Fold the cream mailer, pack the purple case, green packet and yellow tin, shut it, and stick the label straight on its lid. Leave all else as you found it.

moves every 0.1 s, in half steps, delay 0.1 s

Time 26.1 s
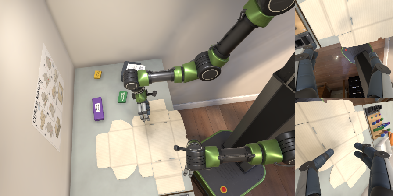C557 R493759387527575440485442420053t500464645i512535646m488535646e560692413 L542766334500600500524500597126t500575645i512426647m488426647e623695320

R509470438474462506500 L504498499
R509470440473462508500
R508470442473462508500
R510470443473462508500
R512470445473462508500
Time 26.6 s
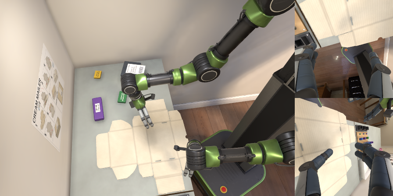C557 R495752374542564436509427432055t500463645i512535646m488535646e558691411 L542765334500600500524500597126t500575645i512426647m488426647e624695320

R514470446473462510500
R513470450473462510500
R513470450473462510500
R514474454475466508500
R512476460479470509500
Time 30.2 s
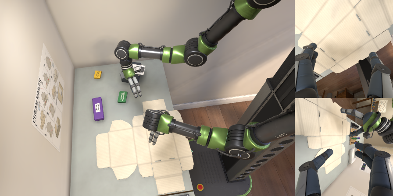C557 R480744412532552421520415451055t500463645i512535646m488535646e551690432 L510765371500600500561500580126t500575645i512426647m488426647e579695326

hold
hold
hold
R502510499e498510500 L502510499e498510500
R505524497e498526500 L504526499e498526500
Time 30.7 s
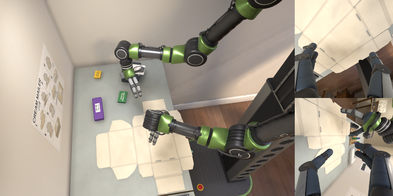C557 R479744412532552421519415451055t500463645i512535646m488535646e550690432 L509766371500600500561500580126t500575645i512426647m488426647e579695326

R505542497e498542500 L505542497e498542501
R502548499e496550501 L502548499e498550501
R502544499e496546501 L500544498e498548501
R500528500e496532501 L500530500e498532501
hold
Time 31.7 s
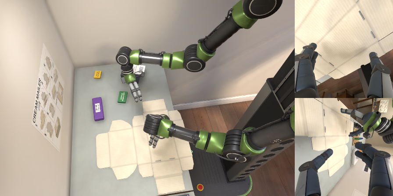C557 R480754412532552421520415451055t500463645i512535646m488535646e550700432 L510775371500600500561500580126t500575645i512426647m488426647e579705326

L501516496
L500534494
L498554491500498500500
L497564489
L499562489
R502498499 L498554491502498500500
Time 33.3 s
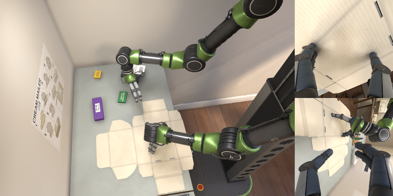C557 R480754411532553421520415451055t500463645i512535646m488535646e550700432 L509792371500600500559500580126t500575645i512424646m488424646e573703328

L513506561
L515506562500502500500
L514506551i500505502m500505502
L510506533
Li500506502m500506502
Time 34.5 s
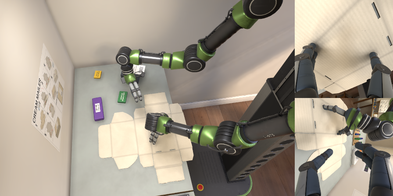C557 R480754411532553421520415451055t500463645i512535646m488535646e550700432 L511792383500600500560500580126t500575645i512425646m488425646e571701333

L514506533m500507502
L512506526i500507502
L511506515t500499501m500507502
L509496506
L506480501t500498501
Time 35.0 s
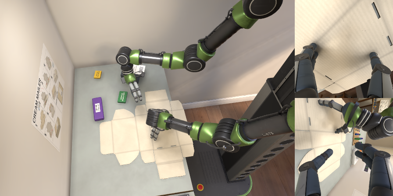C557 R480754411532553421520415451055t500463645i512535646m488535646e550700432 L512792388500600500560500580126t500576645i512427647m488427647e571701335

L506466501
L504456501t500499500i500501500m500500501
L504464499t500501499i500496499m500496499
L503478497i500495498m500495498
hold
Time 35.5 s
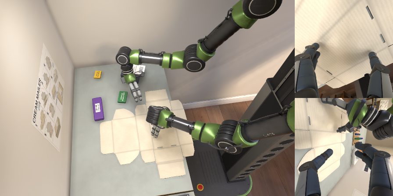C557 R480754412532552421520415451055t500463645i512535646m488535646e550700432 L513785388500600500560500580126t500574646i512429648m488429648e574702334

hold
hold
L516494500494510507500t500495500i500504500m500504500
L531490500488518514500t500488500i500512500m500512500
L548488500482526520500t500488500i500512500m500512500
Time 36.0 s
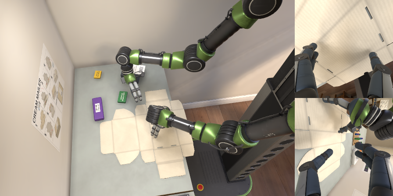C557 R479754412532552421519415451055t500463645i512535646m488535646e550700432 L513785388498600498563502578126t500572646i512429647m488429647e576703333

L552488499482530522500t500489500i500511500m500511500
L554490497482532524500t500489500i500511500m500511500
R503502497 L554490497483532525500t500488500i500512500m500511500
R502516482 L552492497483532525500t500489500i500511500m500511500
R505534462500500502500 L552494497483532525500t500489500i500511500m500511500
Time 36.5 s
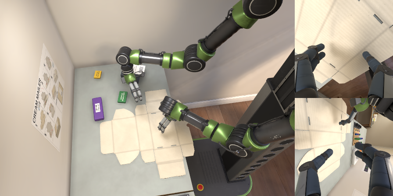C557 R480754411532552421520415451055t500463645i512535646m488535646e550700432 L524782388479597488576524561088t500553646i512448647m488448647e589707330

R509554440500498502500 L553496495485532525500t500489500i500512500m500511500
R510568426499498504500 L555498495487532528500t500488500i500512500m500512500
R510576418 L555500495487532528500t500488500i500512500m500512500
R511580416501500502500 L554504497487534526500t500488500i500512500m500512500
R510580418502500500500 L552506497489534526500t500488500i500512500m500512500
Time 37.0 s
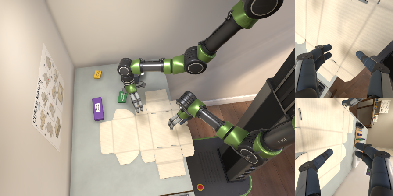C557 R481767398532552421521415452055t500463645i512535646m488535646e550700427 L534782387458589485581545538054t500536646i512465647m488465647e599709323

R509576422502500499500 L553508495489534526500t500497499i500503499m500503499
R508564434 L551510494491532527500t500486496i500511497m500511497
R509548449502500499500 L550512496491532527500t500497500i500502500m500502500
R505528470 L552514497493534527500t500487497i500510498m500510498
R503512486 L551514494493534527500t500501501i500500501m500500501
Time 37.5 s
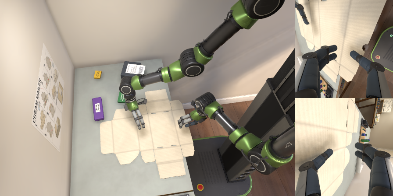C557 R483781384533553422520415451055t500463645i512535646m488535646e544697422 L545784387438578492577563514030t500523644i512476646m488476646e606710314

L547514495496530526500t500494498i500505499m500505499
R502498499 L538512497497524520500t500505502i500498501m500498501
L525508498499516514500i500498501
L513502499499508506500m500498501
hold
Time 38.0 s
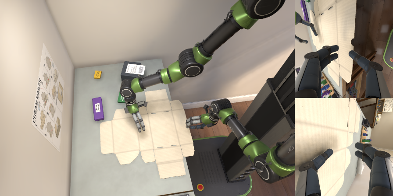C557 R483782383533553422520415451055t500463645i512535646m488535646e544696422 L552786386426567502567574498028t500523645i512478646m488478646e608709307

hold
hold
R502500500
R502504500 L502500499
R502508499
R502510499
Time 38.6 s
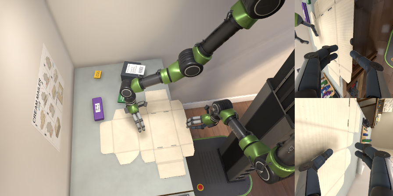C557 R483783383533553422520415451055t500463645i512535646m488535646e543696422 L553786386426567502567574497030t500524645i512477646m488477646e608709307

R502512499
R502510500
R502510500
R502510499
R502510499
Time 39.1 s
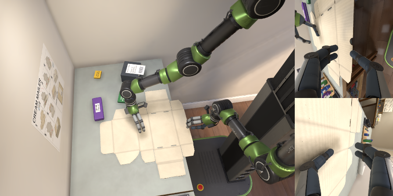C557 R483785383533553422520415451051t500467645i512535646m488535646e541695422 L553786386426567502567574497030t500524645i512477646m488477646e608709307

R502496499t500496501
Rt500494501
Rt500493501
Rt500493501
hold
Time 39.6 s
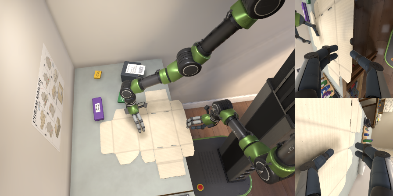C557 R483785383533553422520415451053t500465645i512535646m488535646e541695422 L553786386426567502567574497030t500524645i512477646m488477646e608709307

hold
R504506499t500494500 L502522499
R504510499t500494500 L500540498
R504516499t500493500 L482540498
R504518499498498500500 L466518496
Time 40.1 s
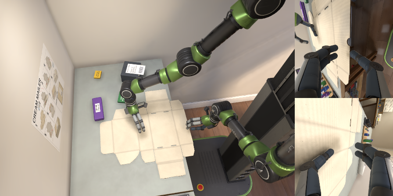C557 R483786383533553422521415451051t500468645i512535646m488535646e540694422 L552791386426567502567574497030t500524645i512477646m488477646e607709309

Rt500489501 L466484496
Rt500486502 L480452497
Rt500483502 L490428498
Rt500481502 L490414498t500499500
Rt500479502 L483400496501500502500
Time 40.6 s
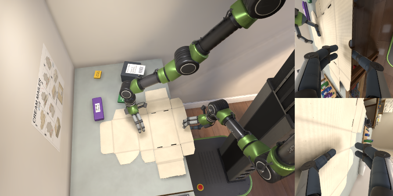C557 R482786383533553422521415451047t500471644i512535646m488535646e538693422 L547782386426567503567574497031t500525646i512477646m488477646e608709308

Rt500478502 L472390495501500504500
Rt500476502 L460384494500500508500
Rt500474502 L449384491499500512500t500498499
Rt500473502 L437388488500498515500
Rt500472502 L425396487500498516500t500497499
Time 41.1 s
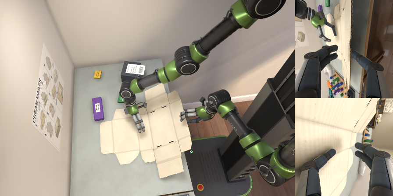C557 R482786383533553422521415451048t500471644i512535646m488535646e538693422 L538758384422563503563578498031t500525646i512477646m488477646e610709306

Rt500470501 L411408486499498518500
Rt500470501 L401418485499500518500
Rt500469500 L390434485500500515500t500497499
Rt500468500 L388448484499500510500t500496499
Rt500467499 L403464486
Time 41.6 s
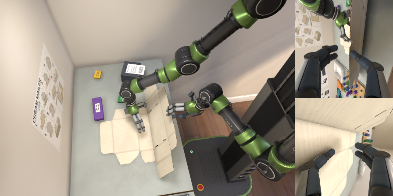C557 R482786383533553422521415451049t500469645i512535646m488535646e538693422 L518741381416554503554584498030t500524645i512477646m488477646e607709313

Rt500467499 L424476489t500497500
Rt500466499 L456488493
L478494497
Rt500465498
Rt500464498 Lt500499500
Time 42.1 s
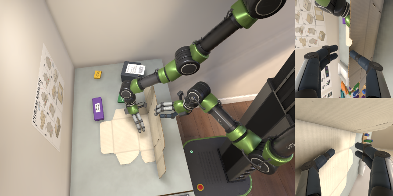C557 R482786383533553422521415451050t500468645i512535646m488535646e538693422 L508737380415553503553585498029t500523645i512477646m488477646e604710317

Rt500463497
Rt500463497
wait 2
L494502500t500500499
hold
L494502500
L494502500
hold
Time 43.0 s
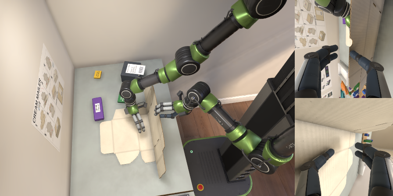C557 R482785383533553422521415451051t500467645i512535646m488535646e538693422 L508738380415553503553585498029t500524645i512477646m488477646e603710317

Lt500500501
hold
L501502502501500496500
L518502511500500485500
L538502520499500473500
L553504526499500463500
L565510527500500461500
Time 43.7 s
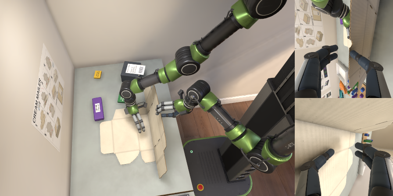C557 R482785383533553422521415451051t500467645i512535646m488535646e538693422 L512738382421561503561579498030t500524646i512477646m488477646e601709320

L581522523500500469500
L597536516
L605550508
R507508498 L606558504500500500500
R512486501 L600568503501500504500
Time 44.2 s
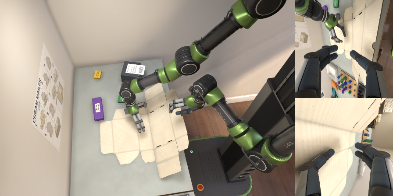C557 R483785383534553422521415451051t500467645i512535646m488535646e539693422 L532745386431573502573569497030t500524646i512477646m488477646e606710315

R522464510500502502500 L591580500500500506500
R543452525500510500500 L577594499500500508500
R570450542502520500500t500477497 L561604495501500511500
R596458553504532501500t500490498 L541612492501502513500
R609464558504540501500t500508501 L521612489501502511500
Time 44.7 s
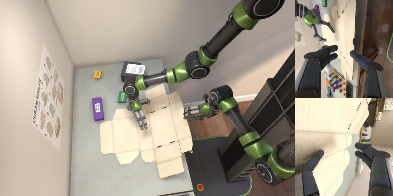C557 R487779386529554421519416449082t500436644i512535646m488535646e556703424 L547761386428569502569572498030t500524646i512477646m488477646e609709306

R606476554504540501500t500524503 L499606489
R588490543504534501500t500526502 L484594490502500500500
R561510528502522500500t500519501 L477576494501500496500
R538528514502512500500t500510500 L479558495
R519538505
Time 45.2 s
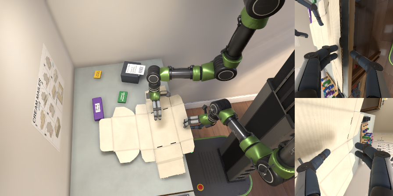C557 R507775397507557418506418443058t500460646i512535646m488535646e589710426 L547784384425566502566575498030t500524646i512477646m488477646e609709307

R513544499500502498500 L494514499
R509544498
R509544496
R509542496
R509538496
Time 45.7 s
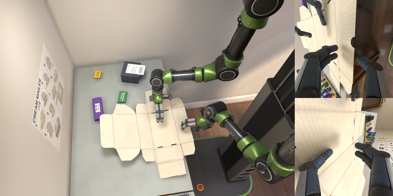C557 R509784397506557418504418443052t500466645i512535646m488535646e588709426 L545787384426567503567575498030t500524646i512477646m488477646e608709308

hold
R507518496t500491501 Lt500498499
Rt500486502
Rt500484502 Lt500496498
Rt500481503 Lt500495498
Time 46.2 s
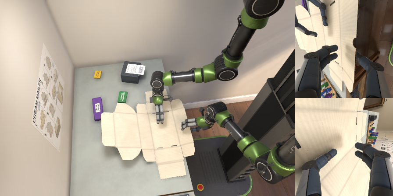C557 R509787397506558419504418442044t500474643i512535646m488535646e587709426 L545787384425566503566575498033t500527646i512477646m488477646e608709308

Rt500479503 Lt500494498
Rt500477503
Rt500475503 L494482499500500506500t500494498
Rt500474502 L486464499500500516500
Rt500472502 L468446496501500519500t500493498
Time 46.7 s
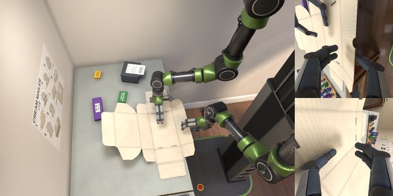C557 R509787397506558419505419442046t500472644i512535646m488535646e587709426 L545786384424565503565576498032t500527645i512477646m488477646e609709307

Rt500471501 L450440494500500516500
Rt500469501 L430448491501500504500t500491498
Rt500468500 L414462489499500487500
Rt500467500 L408482489499500473500
Rt500466499 L407500491499500465500t500491498
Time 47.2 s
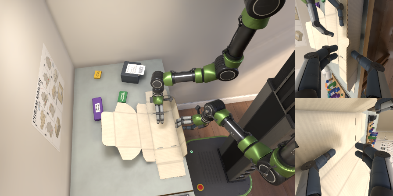C557 R509786397505558419505418442048t500470645i512535646m488535646e587709426 L533776382422562503562578498031t500525645i512477646m488477646e609709310

Rt500465499 L420516490499500463500t500492499
Rt500464499 L436524492499500465500
Rt500464498 L458520494498500475500t500497500
Rt500463498
Rt500462498 L504498499500504500500t500499500
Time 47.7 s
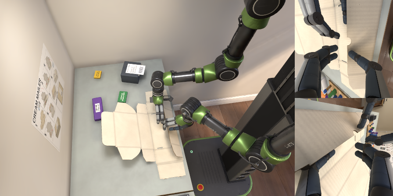C557 R509786396505558419505418442049t500469645i512535646m488535646e587709426 L520778381438578503578562497026t500520645i512477646m488477646e601709320

L531482502499510510500
L554470497500520516500t500500501
L568464490501530519500t500501501
L562458476504540517500t500502501
L540452465503546513500t500503500
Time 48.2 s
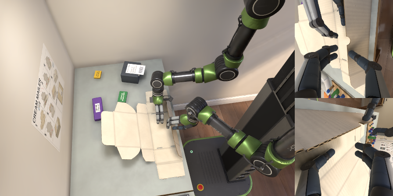C557 R509786396505558419505418442050t500469645i512535646m488535646e587709426 L528773380433574511573568488026t500521645i512477646m488477646e610709310

L510452453501548511500
L485460445499546510500t500502500
L466474438498546510500
L452486436495546511500
L442494434495546511500
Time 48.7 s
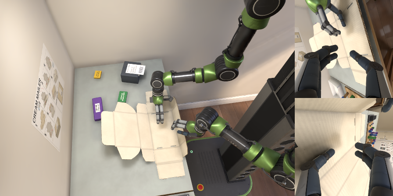C557 R509786396505558419505418442050t500468645i512535646m488535646e587709426 L528764369436568535559573465029t500524646i512477646m488477646e622707303

L441496431495546511500
L439498431495546511500
L439498431493546513500
L435504430493546513500
L433512431493546513500
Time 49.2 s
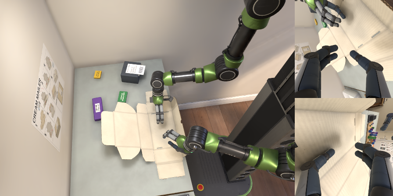C557 R509786396505558419505418442050t500468645i512535646m488535646e587709426 L516763355446565554537576446030t500524646i512477646m488477646e621708312

L427526430495546513500
L425538431495546513500
L420546432495546513500
L420548432495546513500
L425556446495542511500
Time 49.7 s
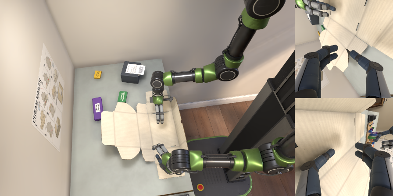C557 R509786396505558419505418442050t500468645i512535646m488535646e588709426 L501770340461562568508576436030t500524646i512477646m488477646e603710316

L437564463495538511500
L454568484496532509500
L471562501496524507500
L483544508497514503500
hold
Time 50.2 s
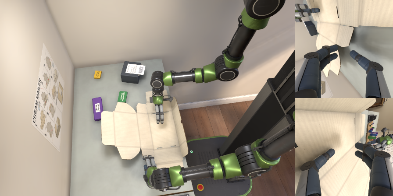C557 R509786396505558419505419442050t500468645i512535646m488535646e588709426 L490783335475561575487575435030t500524646i512477646m488477646e586708314

hold
L500502502
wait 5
L501500502
hold
hold
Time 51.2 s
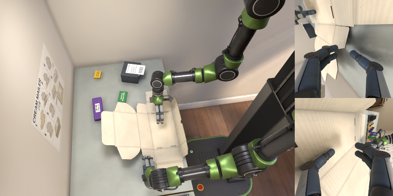C557 R509786396505558419505419442050t500468645i512535646m488535646e588709426 L489785335476561575486574435030t500524646i512477646m488477646e586708314

hold
L495510519500502500500
L491518537500504500500
L490518557
L494506564
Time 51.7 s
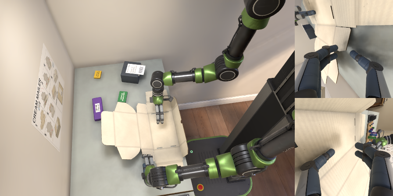C557 R509786396505558419505419442050t500468645i512535646m488535646e588709426 L488787340477561575485574435030t500524646i512477646m488477646e583707314

L511486556
L526466544
L538448538498500500500
L541442543494500499500
L535450565486500497500
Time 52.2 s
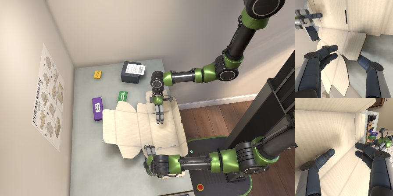C557 R509786396505558419505419442050t500468645i512535646m488535646e588709426 L494780350477563574485573434032t500526646i512477646m488477646e592709316

L523468582477500492500
L503492594469500490500t500497499
Rt500463497 L485512591466500489500
L477524575468502490500
L478526554473502491500t500497499
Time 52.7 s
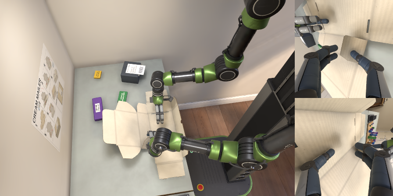C557 R509786396505558419505418442050t500468645i512535646m488535646e587709426 L495779367481578559489558420030t500524645i512477646m488477646e587708322

L486520531t500498500
L492510515492500498500
hold
hold
Lt500501500
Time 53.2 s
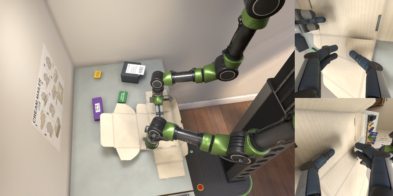C557 R509786396505558419505418442050t500468645i512535646m488535646e588709426 L493781371483583554490553416028t500522645i512477646m488477646e582706325

hold
L505488497506500501500t500511500i500492500m500492500
L515464491514500503500t500522500i500484500m500483500
L516452471523500506500t500533499i500476500m500476500
L504456443531502510500t500530498
L487478420536504513500t500522497
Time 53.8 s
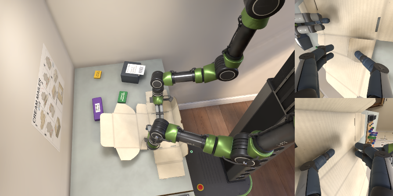C557 R509786396505558419505418442050t500468645i512535646m488535646e587709426 L495775368481577561489559420071t500548645i512459647m488459647e589708321

L469502412535504515500t500501500
Rt500463498 L460528428535504517500t500492502
L461550457536504519500t500489502
L470554497531504518500
L479540536520502511500
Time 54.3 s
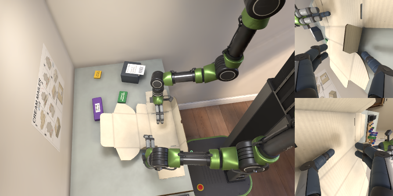C557 R509786396505558419505418442050t500468645i512535646m488535646e588709426 L489778354476556580478577440082t500551645i512452647m488452646e587708316

L489518561506500510500
L503502569495500513500
L519492556488502524500
L534486537481504532500
L540486522478504538500
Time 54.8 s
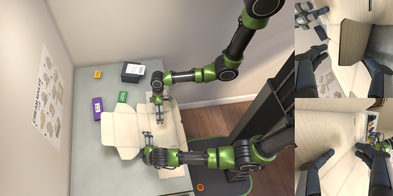C557 R509786396505558419505418442050t500468645i512535646m488535646e588709426 L488781365471551581468574441081t500550645i512452647m488452646e591709318

L542490515476506539500
L538496514475506541500
L534500511473508541500t500498500
L532504510474508539500
L531506510474508539500
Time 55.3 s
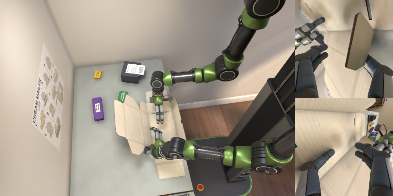C557 R509786396505558419505418442050t500468645i512535646m488535646e587709426 L496779367459556572446549432082t500551645i512452647m488452646e606710315

L529510509472508538500
L529512507472510538500t500496501
L527514507472512536500
L526516504470516536500
L526520502471518534500t500495500
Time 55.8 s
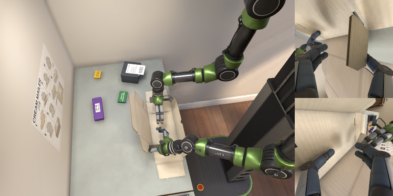C557 R509786396505558419505418442050t500468645i512535646m488535646e587709426 L501781368449557565433520429082t500552645i512452647m488452646e612709312

L524522502469518533500t500494500
L522522502469518531500
L521522499472518530500t500494501
L518526501478514523500
L514532501486510513500t500494501
